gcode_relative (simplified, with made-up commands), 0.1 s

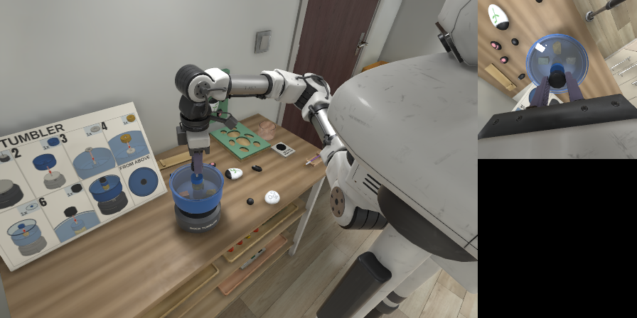R 558 237 217, -1 0 -100, -98 19 1, 31. Base. Camera 59 410 671, 66 -40 -63, -46 -89 8

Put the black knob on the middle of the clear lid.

G91 G1 X-0.6 Y0.8 Z-2.9 A0.0 B0.0 C0.0 S0.0
